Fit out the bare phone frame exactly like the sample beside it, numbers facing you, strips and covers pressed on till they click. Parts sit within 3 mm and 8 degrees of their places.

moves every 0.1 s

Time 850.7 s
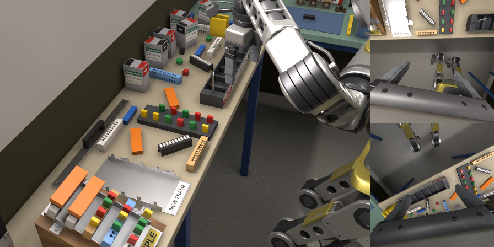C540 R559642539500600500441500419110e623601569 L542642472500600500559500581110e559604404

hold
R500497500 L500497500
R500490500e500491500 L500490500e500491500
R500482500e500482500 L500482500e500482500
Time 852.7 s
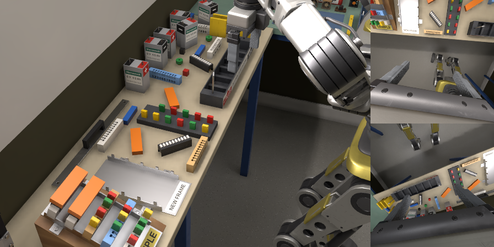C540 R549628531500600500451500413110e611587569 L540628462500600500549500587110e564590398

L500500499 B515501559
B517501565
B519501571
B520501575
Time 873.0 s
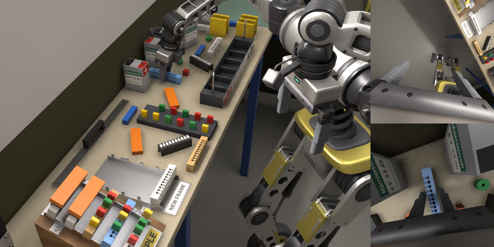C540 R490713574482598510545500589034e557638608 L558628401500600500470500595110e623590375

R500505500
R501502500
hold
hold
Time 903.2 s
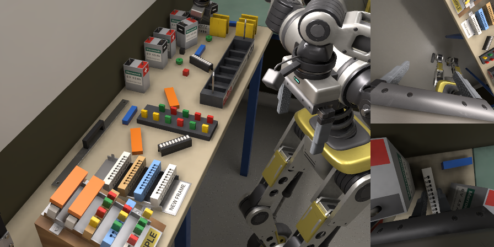C540 R521711664488595528533477592019e588649610 L558628400500600500470500595110e623590375

hold
R500493500e500503500
R499478500
R498459501
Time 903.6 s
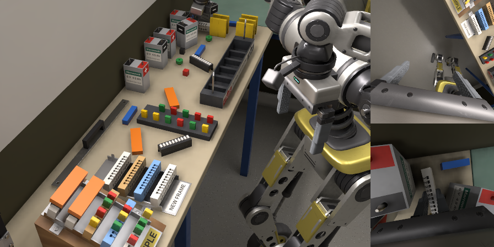C540 R521707664488595528533477592019e589649610 L558628401500600500470500595110e623590375

R498443501e499490501
R496439492499498500500
R492444477499495500500
R486455460499492500500
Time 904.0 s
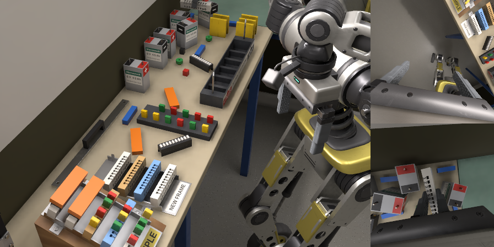C540 R519682660487595527530478593019e588644611 L558628401500600500470500595110e623590375

R482470447499489500500e500499500
R480484439498487500500e498503500
R479494435497486501500e497503500
R478498434497486500500e491501501
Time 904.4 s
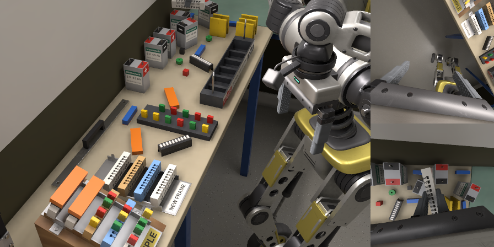C540 R511674635482596522513480597019e588644611 L558628401500600500470500595110e623590375

R478500433497486500500e486500501
R478501433497486500500e481499501
R478501433497486500500
R478501434497486500500
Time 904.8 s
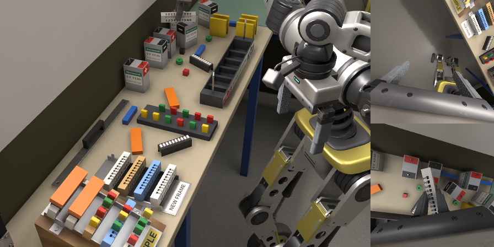C540 R501673607478596515493483598019e580643611 L558628401500600500470500595110e623590375

R478501434497486500500
R478501434498486500500
R479500435498486499500
R479500435497486499500
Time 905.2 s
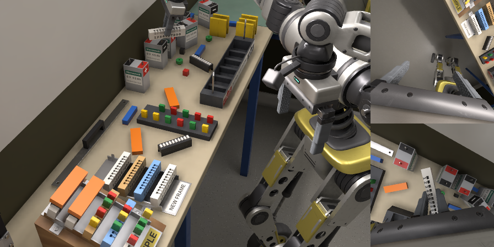C540 R491674579476597507473486595019e565639610 L558628401500600500470500595110e623590375

R479500435497486499500
R479500435498486500500
R479499436498487500500
R479500436498487499500e453489472
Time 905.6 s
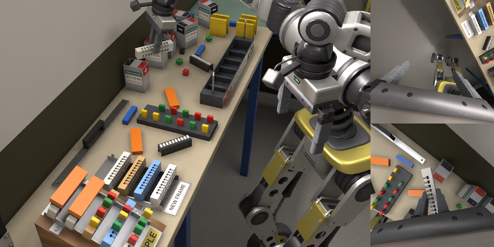C540 R483674555477597501456489589019e543635602 L558628401500600500470500595110e623590375

R479500436498486499500e454488467
R479501436498486499500e457489463
R479502435498486499500
R479502435498486500500
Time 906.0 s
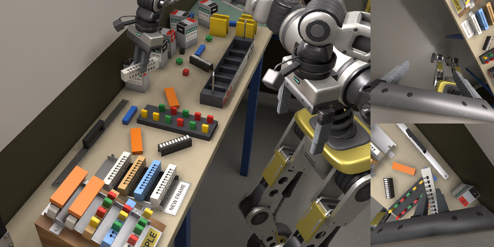C540 R472674523480598493436493577019e524630586 L558628400500600500470500595110e623590375

R480504436498487499500
R480506437498487499500
R480508437498486499500
R479509437498486499500
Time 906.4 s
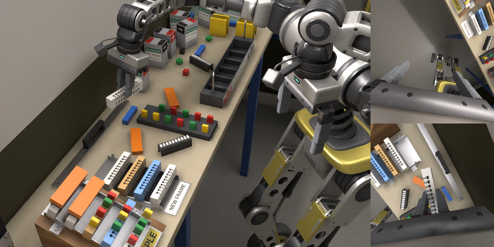C540 R463677496484598487422496562019e510630564 L558628401500600500470500595110e623590375

R479512437499487499500
R480516439499487500500
R481521442499487500500
R483527450499489499500
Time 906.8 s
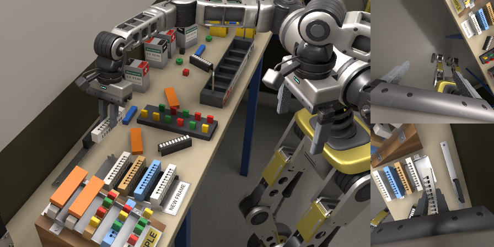C540 R456682472489598483412498548019e505634536 L558628400500600500470500595110e623590375

R486534460499492499500
R490537474499494500500
R494533488
R497524498
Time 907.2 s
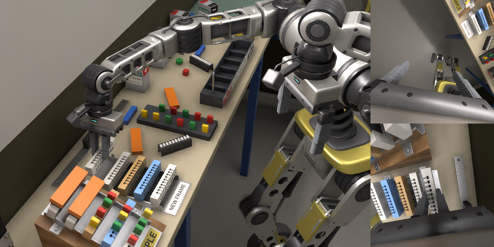C540 R451698456492598481407500537019e508641516 L558628400500600500470500595110e623590375

R499511501
hold
hold
hold
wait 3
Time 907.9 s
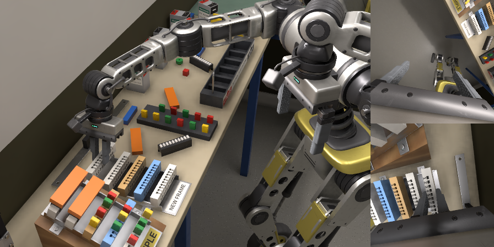C540 R450701457492598481407500538019e508643516 L558628400500600500470500595110e623590375

R500504500
R500508500
R500510500
R500509500
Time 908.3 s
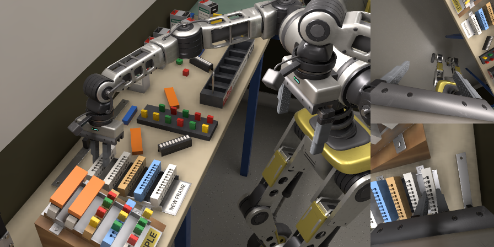C540 R450704457492598481407500538019e508644515 L558628400500600500470500595110e623590375

R500511499
R500516500501499500500
R500519500
R499521499
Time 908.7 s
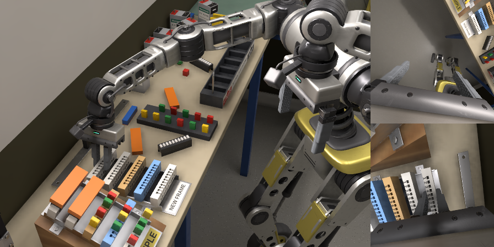C540 R451706456492598480407500537020e509646515 L558628401500600500470500595110e623590375

R499515499
hold
R499509500
R499503501
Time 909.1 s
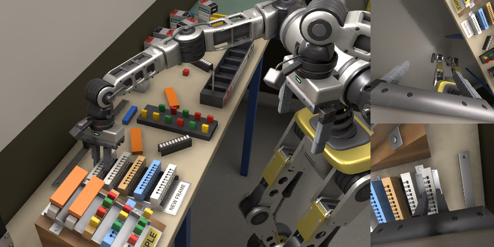C540 R451707456492598481407500537019e509646513 L558628401500600500470500595110e623590375

R499499501
R499497501
R499496501
hold
hold
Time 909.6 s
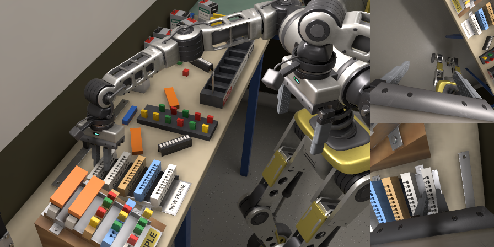C540 R451707456492598481407500537019e509646515 L558628400500600500470500595110e623590375

R499496501500500500515
hold
hold
hold
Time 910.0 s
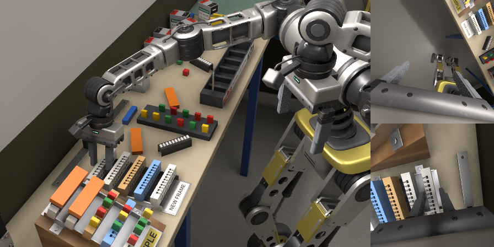C540 R450706457492598481407500537034e509645515 L558628401500600500470500595110e623590375

R501495500
R501484500
R505480503500503500500
R515486508500507500500
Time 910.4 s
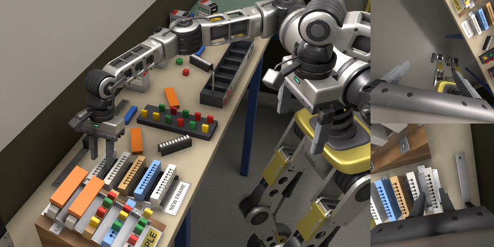C540 R452700457491598481408500540034e508643518 L558628400500600500470500595110e623590375

R522492513500510499500
R527495516500512499500
R533497518500514500500
R537498520500516500500
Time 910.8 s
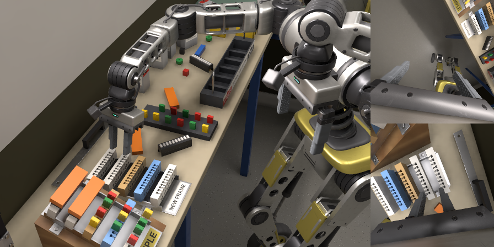C540 R465698464487598483418499557034e505640536 L558628400500600500470500595110e623590375

R539499521500516499500
R539500521500516499500
R539501521500517499500
R538501522500517499500
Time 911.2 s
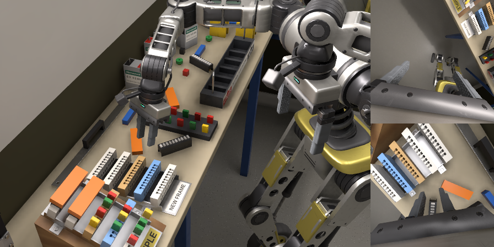C540 R482698473484598486434500575034e506639550 L558628400500600500470500595110e623590375

R538502522501517499500
R537503521501516500500
R534504518500515500500
R526508514500512499500
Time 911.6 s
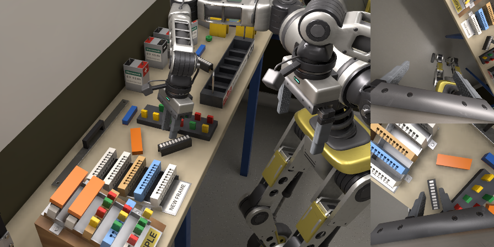C540 R497699482481598490453500588034e508639559 L558628401500600500470500595110e623590375

R514514507500506499500
R504515502
R501508500
R500502500
